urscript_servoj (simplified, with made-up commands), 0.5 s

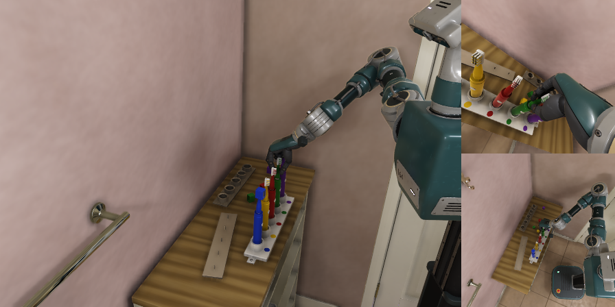R joints 52 104 -81 139 30 -54 85, 356 -362 1042, 3 -2 -100, 92 -38 4, 5, tips 15 36 124, 25 53 125, 7 57 124, -10 43 56, -22 42 51. Torso joints 829. Base. Camera 489 792 1703, 2 -89 -46, -100 -3 1
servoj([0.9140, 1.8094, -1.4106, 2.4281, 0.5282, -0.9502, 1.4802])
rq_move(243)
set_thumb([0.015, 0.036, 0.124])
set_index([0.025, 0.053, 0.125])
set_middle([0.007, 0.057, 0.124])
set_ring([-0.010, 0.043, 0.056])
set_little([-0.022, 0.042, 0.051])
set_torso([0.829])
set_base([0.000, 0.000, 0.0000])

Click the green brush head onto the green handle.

servoj([0.9076, 1.8067, -1.4159, 2.4232, 0.5308, -0.9458, 1.4798])
rq_move(255)
set_thumb([0.015, 0.038, 0.123])
set_index([0.024, 0.052, 0.125])
set_middle([0.006, 0.057, 0.124])
set_ring([-0.010, 0.042, 0.056])
set_little([-0.021, 0.041, 0.051])
set_torso([0.828])
set_base([0.000, 0.000, 0.0002])
